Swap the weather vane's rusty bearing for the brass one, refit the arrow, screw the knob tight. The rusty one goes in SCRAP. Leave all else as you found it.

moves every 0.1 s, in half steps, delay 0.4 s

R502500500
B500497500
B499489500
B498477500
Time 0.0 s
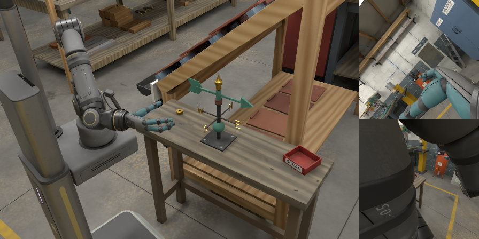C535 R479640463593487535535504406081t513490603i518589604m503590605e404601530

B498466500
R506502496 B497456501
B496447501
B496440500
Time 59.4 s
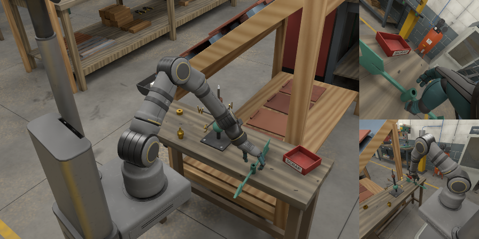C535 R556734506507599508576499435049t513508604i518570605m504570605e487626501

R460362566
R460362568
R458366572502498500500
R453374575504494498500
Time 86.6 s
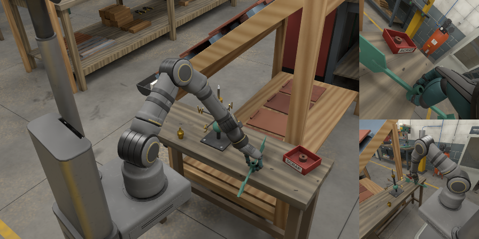C535 R556738507503600509581503441014t512524604i518550606m503551605e488627500

R479364543498466500500
R477364545498464500500
R477364547498462498500
R479366547496462498500
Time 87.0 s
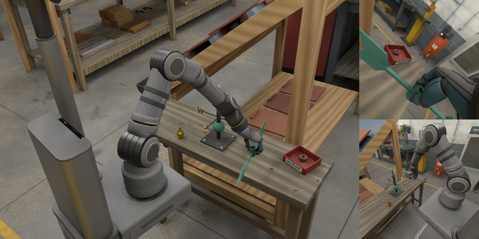C535 R555718509503600510585503447013t513524605i518550606m504551605e482615490

R477366551496460498500
R475368555496458500500
R468380564498450500500
R463398576496442500500
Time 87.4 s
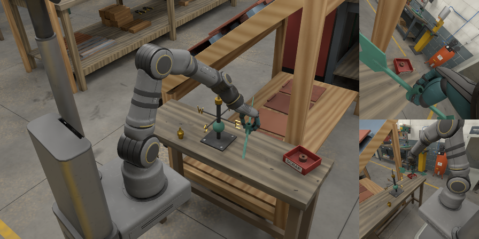C535 R551695517501600509594502465013t513524605i518550606m504551605e474606478

R459422586496434498500
R458448592496430498500t503519494i499487495
R456468591496428498500
R456486591496428498500
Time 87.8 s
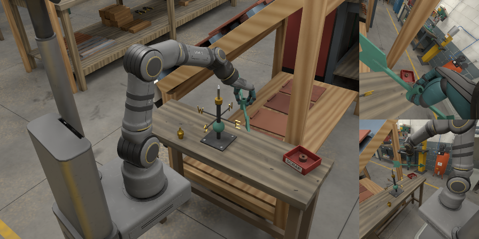C535 R547673526500600507599500489013t513524605i518550606m504551605e468602470

R458494590496430498500
R461498586496432498500
R465504576496438498500
R468512566498446498500
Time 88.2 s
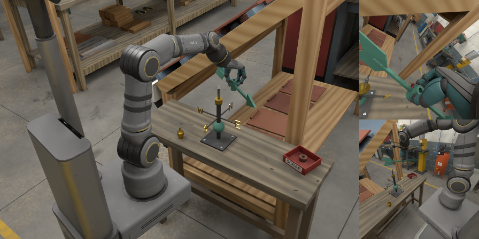C535 R539663541499600504596500528013t513524605i518550606m504551605e466602469

R477520549498460500500
R486526529500476500500
R495524514
R498516504500498500500
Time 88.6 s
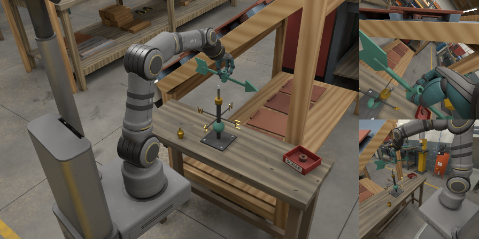C535 R532662555500600501577500563013t513524605i518550606m504551605e469603473

hold
R500500498500500500500
hold
hold
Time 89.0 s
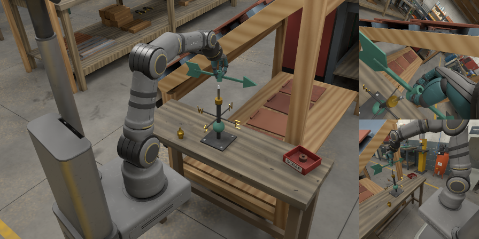C535 R529666562500600500565500576013t513524605i518550606m504551605e471605476

hold
R502500498
R500506498
R500510498502500500500
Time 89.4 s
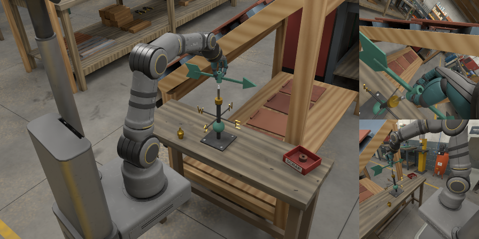C535 R529667562500600500565500576013t513524605i518550606m504551605e471605476

R500512500
R500512500504500500500
R500512500
R500512498
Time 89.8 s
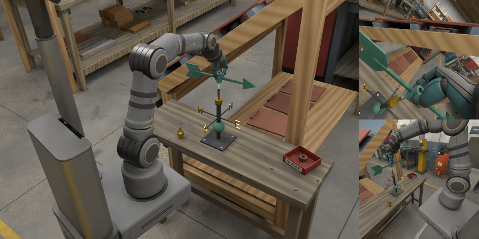C535 R529668562500600500565500576013t513524605i518550606m504551605e471605476

R500512498
R500514498t504519494m500494497
R500514498
R500512498
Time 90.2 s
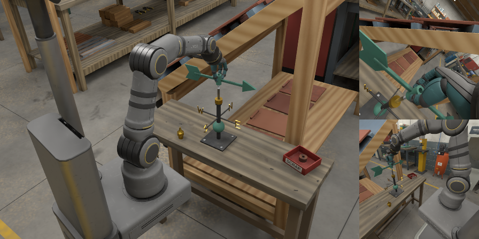C535 R529670562500600502565499576013t513524605i518550606m504551605e471605476

R500512498
R502512500
R502514500
R502512500
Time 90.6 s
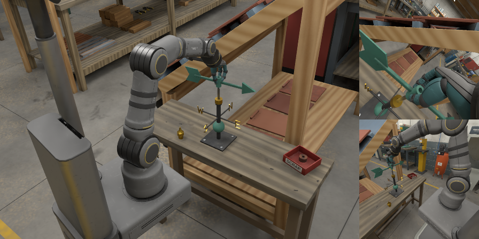C535 R528673562500600502565498576013t514524605i518550606m503550605e471605477

R500512498
R500508498t501519494m500496498
hold
hold
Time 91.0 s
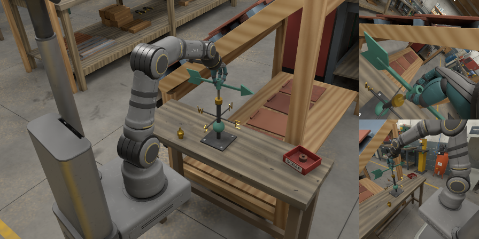C535 R529675562500600502565498576013t515524605i518550606m503550605e472605477

hold
R502514500
R502528500
R500544500
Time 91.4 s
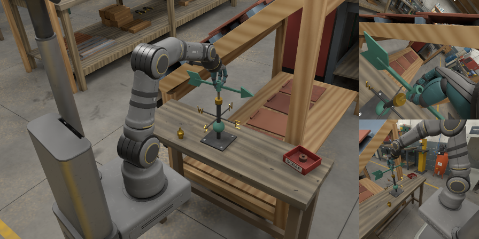C535 R528677562500600502565498576013t514524605i518550606m503550605e472605478

R500546498
R500540498
R502532498t501514496i499490497
Rt500505499i500497499m500499500
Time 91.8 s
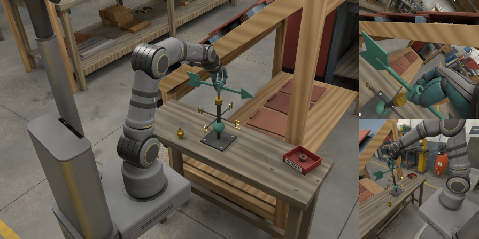C535 R529679562500600502565498576013t514524605i518550606m503550605e473606478

R502508498500500498500t500499500i500501500m500501500
Rt500499500m500501500
Rt500498500i500501500m500502500
Rt500498500i500502500m500502500
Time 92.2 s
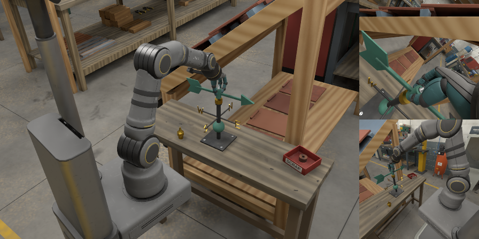C535 R528687562500600502565498576013t514524605i518550606m503550605e474607480

Rt500495500i500507499m500506500
Rt500491499i500513499m500511500
Rt499488499i500515499m500515500
Rt499492499m500510500
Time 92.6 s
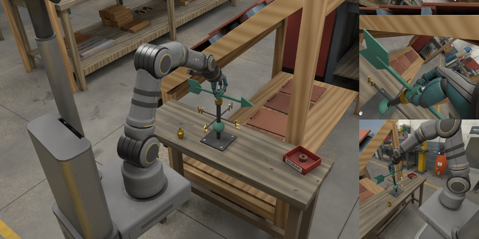C535 R529688562501600502564498576018t514522605i518552606m503552605e474607481

Rt499496500i500505500
hold
hold
hold
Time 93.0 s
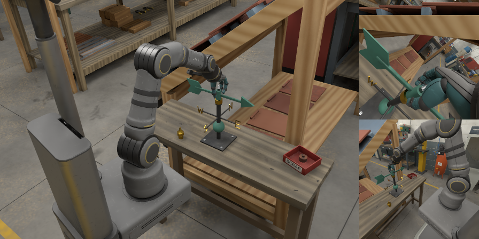C535 R529688562501600502564498576037t513514605i518564606m503563605e474607481

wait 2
R500496500
R500476500
R500452500
R500424500
R492412500500504502500
R454420503500520502500
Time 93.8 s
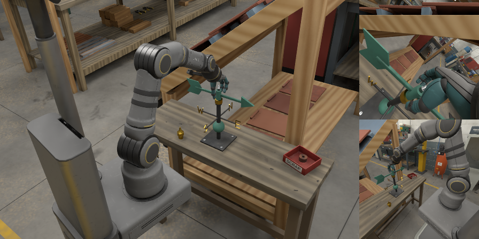C535 R529688562501600502564498576046t513510605i518569606m503568605e474607481

R409442508500538502500
R371470512498554502500
R357494513498564500500
R361528513498568500500
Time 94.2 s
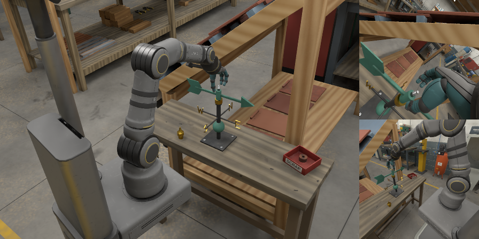C535 R528677562501600502565498576046t513510605i518569606m503568605e472605478

R375562514500568500500
R403600510500562500500
R433628508500554500500
R458646503500544500500e497544588
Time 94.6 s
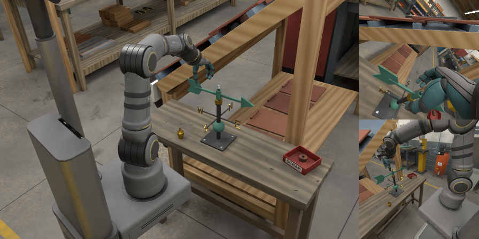C535 R510670564500600501582500557046t513510605i518569606m503568605e463603475

R472654502500538500500
R482652501500532502500
R486642499500524502500
R492624500500516502500
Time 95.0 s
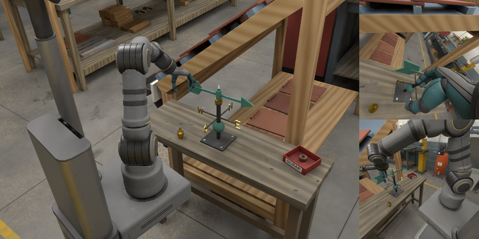C535 R491684565500600500597500524046t513510605i518569606m503568605e460606485

R496602498
R500576498502504500500
R502552498502502500500
R500530500
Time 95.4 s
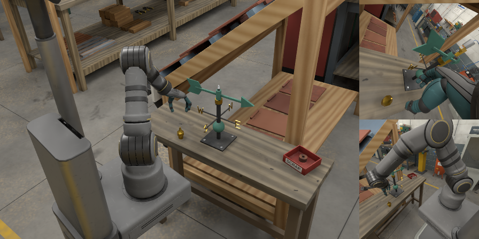C535 R487707566500600500600500506046t513510605i518569606m503568605e459616500

hold
hold
hold
hold
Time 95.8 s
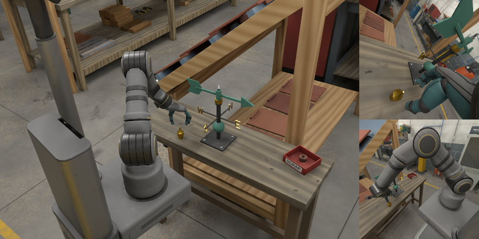C535 R486725566500600500600500500046t513510605i518569606m503568605e458623507

R502520504
R503542510500502500500t500502500i500498500m501499500
R503562516
R503568516t500504500i500498500m500497500
R501562510500502500500t500505500i500495500m500495500
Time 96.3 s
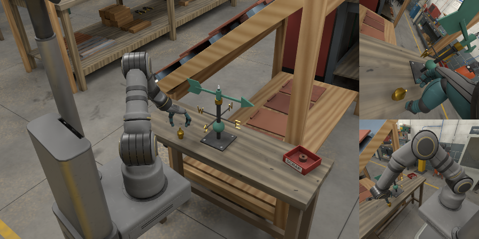C535 R486727566500600500600500500046t513510605i518569606m503568605e458624508

R502548504t500505500i500495500m500495500
R502528500t500504500i500494500m500495500
Rt500504500i500494500m500495500
R500502500t500504500i500494500m500495500
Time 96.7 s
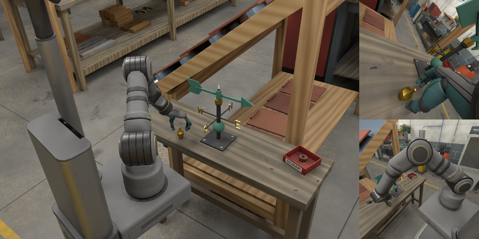C535 R486735568500600500600500499043t513512605i518567606m504567605e457631513

Rt500504500i500494500m500495500
Rt500505500m500495500
Rt500499500i500499500m500495500
Rm500497500
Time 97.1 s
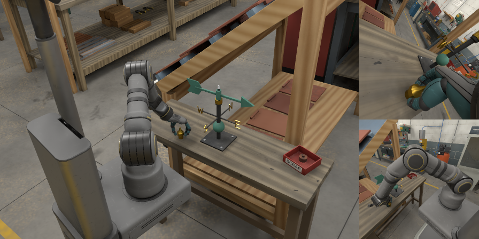C535 R486742569500600500600500498031t513517605i518561606m504560605e457635516

Rt501511498i499492498m500498499
Rt501521495i499486496m500497498
hold
Rm500495498
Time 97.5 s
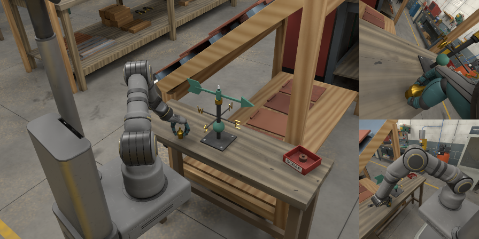C535 R486742569500600500600500498025t513518605i518557606m504555606e457635516

Rt502519495i499486496
R502486500t503519494
R502466500t503520494
R502430500i499485495
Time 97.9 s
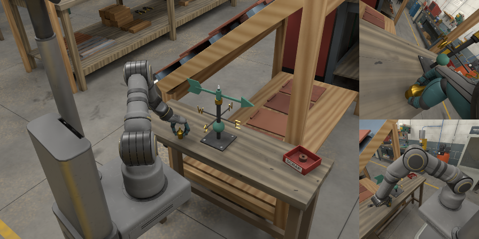C535 R486742569500600500600500498023t512520605i518556606m503555605e457635516

R502394498t503520494m501494498
R504362498500494500500t503521494i499484495
R508348497500486500500t503524492i499482494m500493497
R514342495500474500500
